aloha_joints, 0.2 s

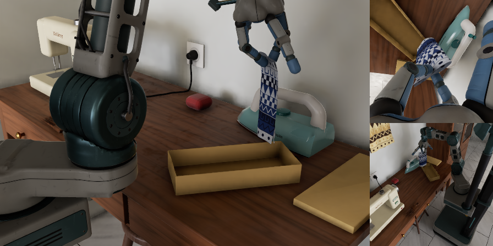R joints 45 -54 11 87 25 69 10, 603 -122 258, 23 -12 -97, 88 -41 26, 1, tips 0 -9 157, 122 0 140, 0 11 157, -114 0 145. Torso joints 507. Camera -127 -642 488, 62 67 -40, 73 -68 -1
[0.789, -0.945, 0.185, 1.510, 0.434, 1.202, 0.166, 0.00, 0.000, -0.009, 0.157, 0.122, 0.000, 0.140, 0.000, 0.011, 0.157, -0.114, 0.000, 0.145, 0.507]

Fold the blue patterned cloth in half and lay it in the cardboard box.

[0.789, -0.851, 0.253, 1.423, 0.439, 1.190, 0.128, 0.00, 0.000, -0.002, 0.154, 0.122, 0.000, 0.139, 0.000, 0.004, 0.154, -0.114, 0.000, 0.146, 0.507]
